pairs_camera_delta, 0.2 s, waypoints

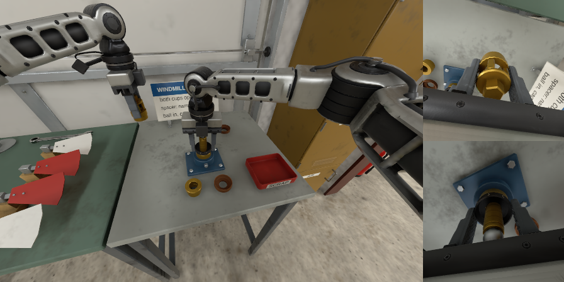R -28 19 472, 0 76 65, 100 -2 3, 54. L -230 -96 441, 1 76 65, -23 -63 74, 43. Base. Head -2 40. Camera 396, 0 -76 -65

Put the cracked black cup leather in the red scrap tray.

R: position x=+0 y=-23 z=-19 rotation rx=+0.1 ry=-0.1 rz=+0.1 grip=-3 | L: position x=+1 y=-1 z=-2 rotation rx=+0.1 ry=+0.1 rz=+0.5 grip=-9 | base forward=+0 left=+0 turn_left=+0.0 | head pan=-0.2 tilt=-0.4
